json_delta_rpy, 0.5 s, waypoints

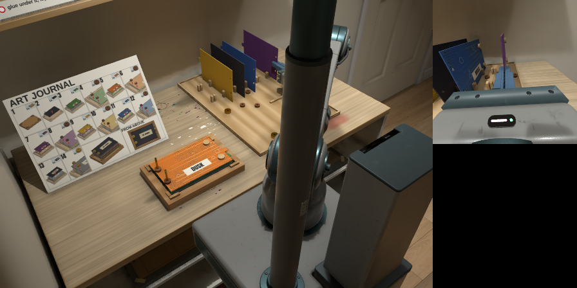R 648 -457 92, 100 0 -1, 0 -100 -1, 1. Base. Camera -352 448 863, 64 -39 -66, -56 -83 -5

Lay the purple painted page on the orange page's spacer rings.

{"arm": {"position": {"x": -9.1, "y": 22.3, "z": 81.2}, "rotation": {"roll": -1.5, "pitch": -6.4, "yaw": 6.2}, "grip": 0.00}, "base": {"forward": 0.2, "left": 0.0, "turn_left": 0.0}}
